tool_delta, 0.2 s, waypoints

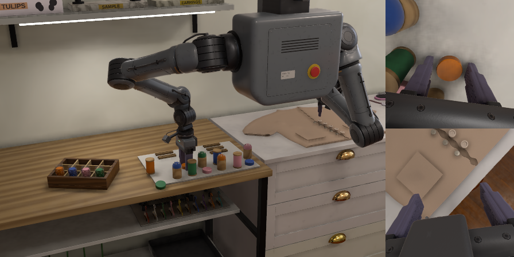R 604 663 1952, 15 88 45, 95 0 -30, 94. L -46 789 1722, 0 100 0, -39 0 92, 52. Camera 812, -1 35 94, 100 2 0

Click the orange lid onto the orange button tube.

R500500500500500500500 L500500500500500500460
